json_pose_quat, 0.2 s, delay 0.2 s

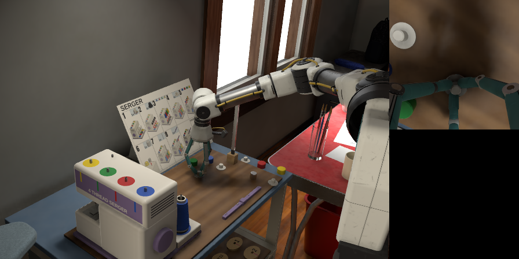R 573 -492 808, 0 0 -100, 24 97 0, 10, tips 0 -9 199, 11 6 199, -11 6 199. Base. Camera 67 786 1668, 35 -83 -44, -91 -41 4
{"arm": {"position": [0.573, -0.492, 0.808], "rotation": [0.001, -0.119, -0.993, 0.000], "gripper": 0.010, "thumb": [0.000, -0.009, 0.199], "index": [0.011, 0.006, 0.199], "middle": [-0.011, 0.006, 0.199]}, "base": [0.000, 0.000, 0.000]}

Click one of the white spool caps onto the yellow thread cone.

{"arm": {"position": [0.594, -0.443, 0.867], "gripper": 0.000, "thumb": [0.000, 0.001, 0.195], "index": [-0.004, -0.002, 0.193], "middle": [0.005, -0.003, 0.193]}}
